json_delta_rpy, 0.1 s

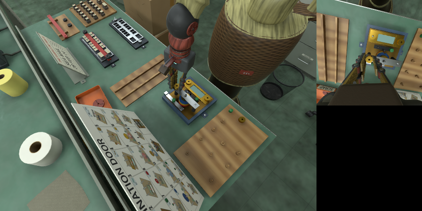R 404 -308 96, 0 1 -100, 39 92 1, 22. Base. Camera 784 -268 635, -44 -15 -88, -24 97 -4

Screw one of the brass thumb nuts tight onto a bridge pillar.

{"arm": {"grip": 0.24}}
